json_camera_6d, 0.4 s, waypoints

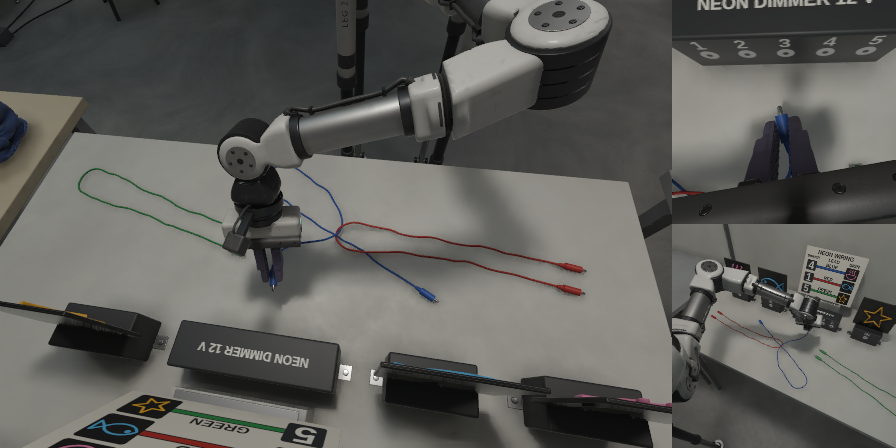R -108 83 574, 2 81 59, -100 4 -2, 12. Base. Camera 626, -5 -46 -89
{"arm": {"position": [-0.108, 0.083, 0.574], "rotation": [0.041, 0.590, -0.806, -0.999, 0.041, -0.021], "gripper": 0.012}, "base": [0.000, 0.000, 0.000]}

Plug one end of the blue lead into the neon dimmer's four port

{"arm": {"position": [-0.158, 0.114, 0.587], "rotation": [-0.140, 0.581, -0.802, -0.990, -0.096, 0.103], "gripper": 0.000}, "base": [0.000, 0.000, 0.000]}
